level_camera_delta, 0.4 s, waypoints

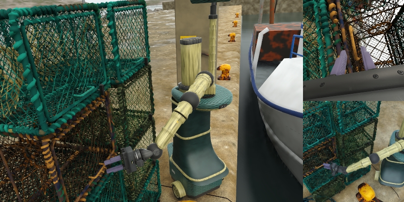R -245 665 840, -94 7 -33, -8 -100 3, 34. Camera 1478, -3 40 92, 100 8 0

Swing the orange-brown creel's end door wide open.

R479497491500499500500
